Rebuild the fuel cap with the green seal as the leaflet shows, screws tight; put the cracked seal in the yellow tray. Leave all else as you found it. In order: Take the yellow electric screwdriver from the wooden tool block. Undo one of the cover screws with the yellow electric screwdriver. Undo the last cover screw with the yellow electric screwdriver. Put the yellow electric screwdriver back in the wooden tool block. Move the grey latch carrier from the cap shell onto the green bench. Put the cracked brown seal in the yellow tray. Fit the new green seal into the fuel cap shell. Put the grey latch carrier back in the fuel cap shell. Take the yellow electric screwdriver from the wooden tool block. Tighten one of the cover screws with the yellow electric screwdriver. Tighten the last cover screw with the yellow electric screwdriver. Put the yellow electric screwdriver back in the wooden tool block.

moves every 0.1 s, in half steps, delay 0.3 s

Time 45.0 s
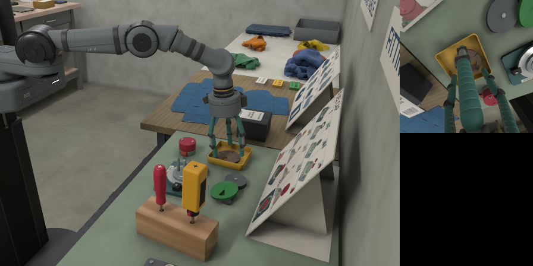C529 R530656508515599500485502401085e463568504

R491462439498490501500
R487504413497486499500
R488528397497482499500
R487530402497480499500
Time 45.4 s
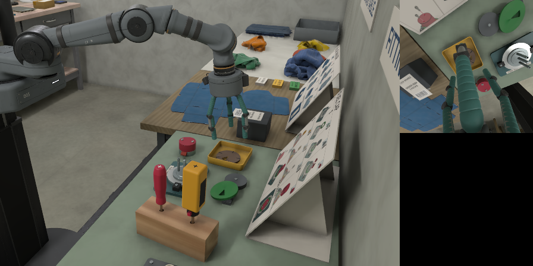C529 R529638504515599499487501401096e460557502

R485530403497482497500
R488528404497482497500
R487528406497484497500
R490526414497486497500
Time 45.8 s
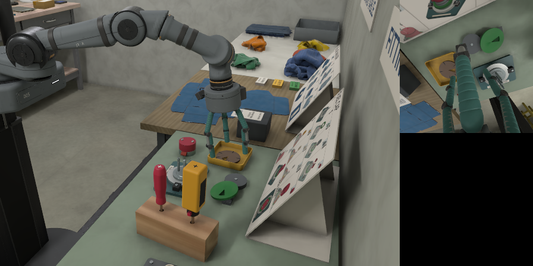C529 R526644483516599499501499400096e458557489

R492520436497488499500
R495512459497492499500
R497506482
hold
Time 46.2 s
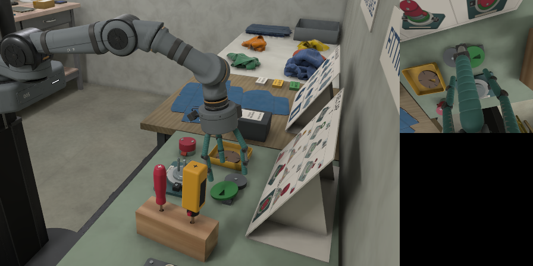C529 R524650463519598499512496401096e455560476

hold
R498512501500498500494
R496528501498496501500
R498540501498496501500
